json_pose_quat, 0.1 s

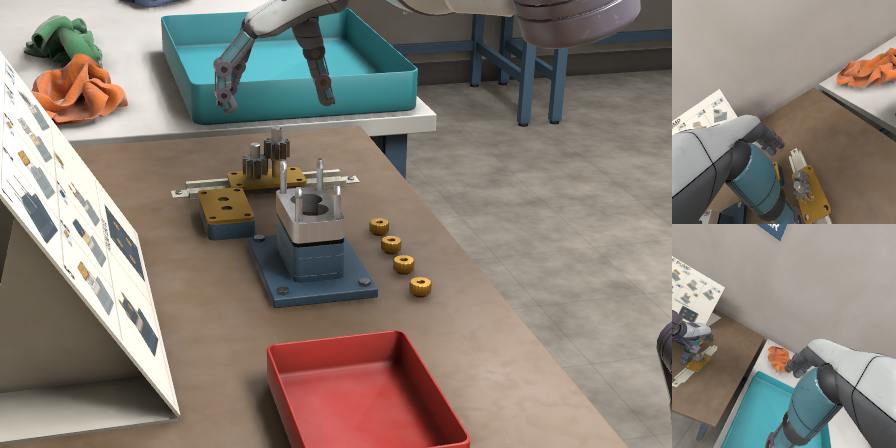R 545 -429 445, 0 0 -100, 100 0 0, 119, tips 21 -14 152, 30 130 154, 6 130 155. L 722 -109 133, 5 -1 -100, -99 -16 -5, 118, tips 22 12 152, 31 -128 154, 9 -125 155. Camera 837 1342 585, -12 -91 -40, -99 13 1
{"right": {"position": [0.545, -0.429, 0.445], "rotation": [0.001, 0.707, 0.707, 0.001], "gripper": 0.119, "thumb": [0.021, -0.014, 0.152], "index": [0.030, 0.130, 0.154], "middle": [0.006, 0.130, 0.155]}, "left": {"position": [0.722, -0.109, 0.133], "rotation": [0.013, -0.760, 0.650, -0.022], "gripper": 0.118, "thumb": [0.022, 0.012, 0.152], "index": [0.031, -0.128, 0.154], "middle": [0.009, -0.125, 0.155]}}

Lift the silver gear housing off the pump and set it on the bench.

{"left": {"gripper": 0.119, "thumb": [0.022, 0.014, 0.152], "index": [0.033, -0.130, 0.154], "middle": [0.009, -0.129, 0.154]}}
